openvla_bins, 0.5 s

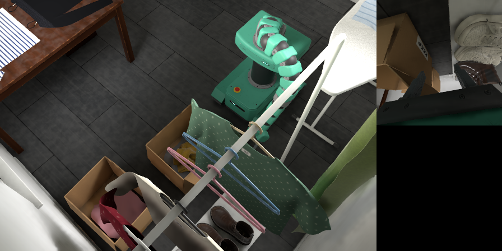R 349 124 2192, -46 73 51, 71 64 -28, 70. Camera 2321, -3 -47 -88

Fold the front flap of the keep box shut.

84 76 115 169 130 139 163
